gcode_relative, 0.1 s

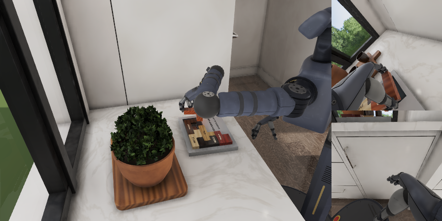R 236 -74 711, -33 49 -81, 83 56 -1, 96, tips 15 -12 123, 21 106 124, 4 106 125, -13 107 122, -28 104 102. L 502 259 978, 1 0 -100, -77 -64 0, 84, tips 14 3 125, 24 -96 126, 7 -96 126, -10 -42 56, -22 -41 51. Base. Camera -142 1123 1649, 59 -61 -53, -74 -66 -6

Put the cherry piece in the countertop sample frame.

T2 G91 G1 X0.1 Y1.3 Z-5.8 A0.0 B0.2 C1.7 S69.1
